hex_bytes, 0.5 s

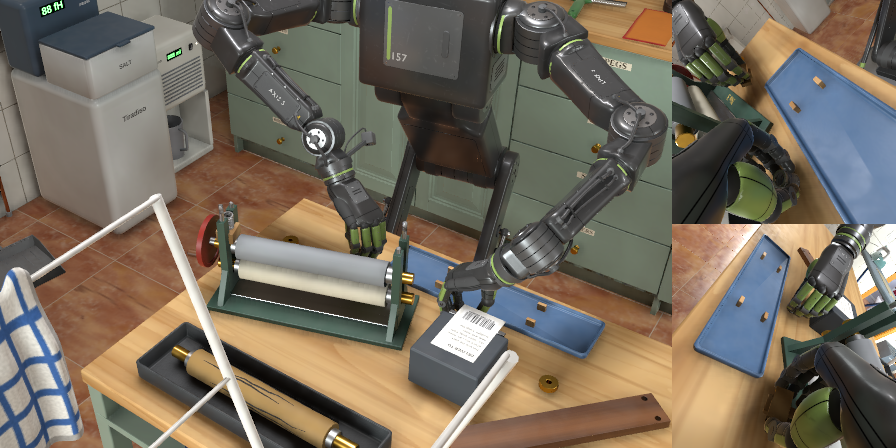R 47 958 1235, -6 100 -7, 68 -1 -73, 29, tips 15 25 124, 21 70 126, 4 68 125, -12 63 122, -28 64 109. L 227 990 1086, -6 99 -9, 77 -1 -63, 12, tips 15 -35 124, 21 -61 125, 4 -63 125, -13 -59 122, -28 -60 109. Base. Camera 1011, 0 59 81, 100 0 0

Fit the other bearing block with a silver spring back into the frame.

88A7267EA7D93AA7ADD8C7F47FF806800800800800800800800800800800800800800800800800800800FFF7F78448138017E380880080080080080F801801810800800800800
